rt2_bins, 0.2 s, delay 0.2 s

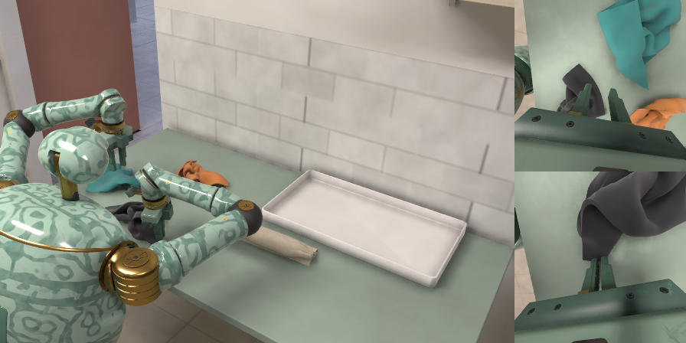R 444 -19 23, 11 4 -99, 93 36 11, 6. L 528 234 138, 0 0 -100, 100 0 0, 32. Base. Camera -445 -943 972, 72 48 -50, 56 -83 2

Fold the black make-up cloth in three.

0 126 129 130 126 133 120 208 128 128 128 128 128 128 182 128 128 128
